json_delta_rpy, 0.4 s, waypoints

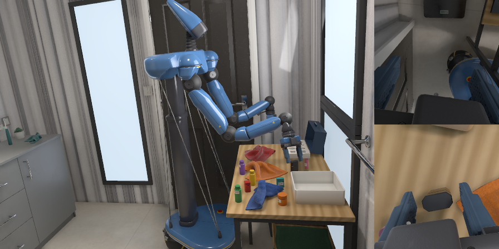R 625 -275 80, 19 -37 -91, -89 -46 0, 59. L 458 450 36, 0 0 -100, 0 -100 0, 94. Base. Camera 625 -1838 712, -34 91 -25, 94 32 -11

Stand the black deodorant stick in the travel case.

{"right": {"position": {"x": -0.4, "y": 0.0, "z": -20.0}, "rotation": {"roll": 0.0, "pitch": -0.1, "yaw": 0.0}}, "left": {"position": {"x": 0.0, "y": 0.0, "z": -0.1}}}
